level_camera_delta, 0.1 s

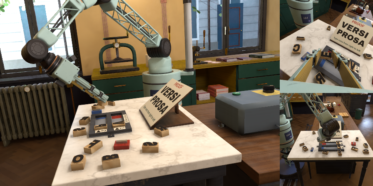R -208 246 1047, 64 69 34, 54 -9 -83, 50. Base. Camera 356, -2 23 97, 100 8 0

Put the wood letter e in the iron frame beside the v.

R511501483499481500494 B500500500
